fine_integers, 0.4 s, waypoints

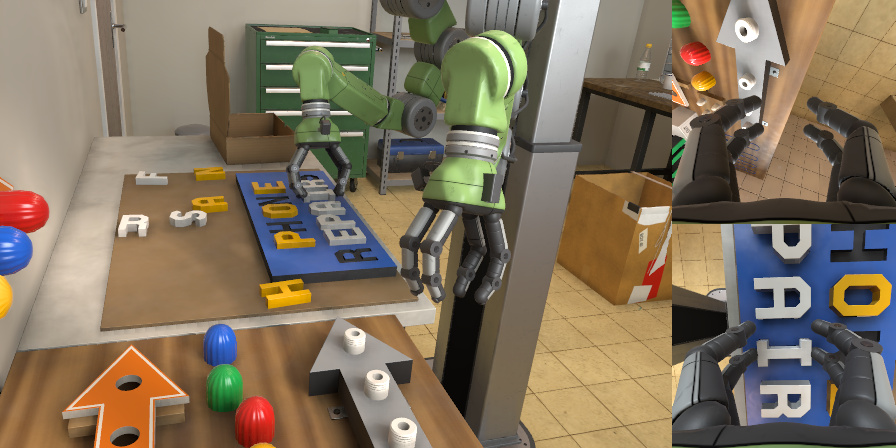R 313 -23 869, -1 36 -93, 100 0 -1, 61, tips 18 -39 147, 18 38 147, -18 40 147, -18 -40 147. L 305 560 962, 18 31 -93, -95 -20 -25, 50, tips 18 33 147, 18 -33 147, -18 -33 147, -18 33 146. Base. Camera 610 1105 1292, -26 -88 -39, -96 26 6
31350,-2289,86939,-20184,-20202,-3669,6106,1842,-3870,14683,1842,3836,14666,-1842,3977,14667,-1842,-3977,14665,30518,56037,96176,-21902,17053,713,5011,1844,3294,14681,1842,-3317,14660,-1842,-3273,14664,-1842,3291,14635,0,0,0

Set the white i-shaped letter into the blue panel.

31350,-2289,86739,-20245,-20203,-3784,6180,1842,-3858,14654,1842,3892,14636,-1842,2877,14467,-1842,-2777,14515,30534,56049,96175,-21901,17053,717,5062,1844,3303,14679,1842,-3368,14655,-1842,-3304,14669,-1842,3272,14688,-33,-28,-2
